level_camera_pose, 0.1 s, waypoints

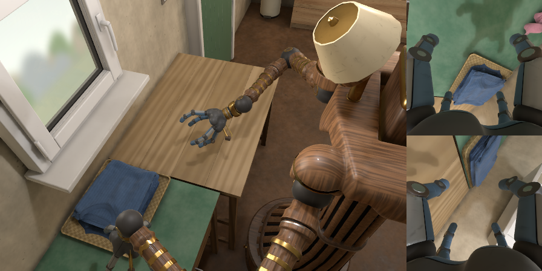R -119 1164 977, -88 40 -24, -45 -86 22, 151, tips 0 -85 179, 84 0 179, 0 85 179, -85 0 179. L -340 1144 412, -25 96 8, -55 -7 -83, 195, tips 0 110 179, 110 0 179, 0 -110 179, -110 0 179. Base. Camera 2135, -4 77 63, 100 6 0
R470791494412540476455414522151t500500500i500500500m500500500r500500500 L415786353475596508445493417195t500500500i500500500m500500500r500500500 B500500500

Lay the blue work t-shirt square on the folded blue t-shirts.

R471791496412540476455414523155t500496500i505500500m500504500r496500500 L416785353476597509445493417195
